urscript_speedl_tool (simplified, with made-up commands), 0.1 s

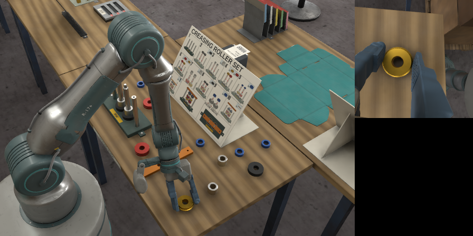R -1 1089 665, 15 87 -48, -95 0 -30, 53. Base. Camera 1111, 0 71 70, 100 0 0

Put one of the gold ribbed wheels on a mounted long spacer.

speedl(in_tool([0.023, 0.004, -0.104, 0.02, -0.02, -0.09]), a=5)
rq_move(131)
set_base([0.000, 0.000, 0.00])
